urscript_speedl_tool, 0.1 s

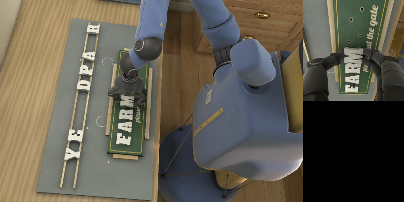R 61 1205 636, 2 100 0, 100 -2 -6, 49, tips 0 -36 176, 15 35 178, -15 35 178. Base. Camera 1268, 12 88 46, 99 -13 0

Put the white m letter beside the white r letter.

speedl(in_tool([-0.004, 0.008, 0.020, -0.01, 0.00, -0.04]), a=5)
rq_move(198)
set_thumb([0.000, 0.000, 0.000])
set_index([0.000, 0.000, 0.000])
set_middle([0.000, 0.000, 0.000])
set_base([0.000, 0.000, 0.00])
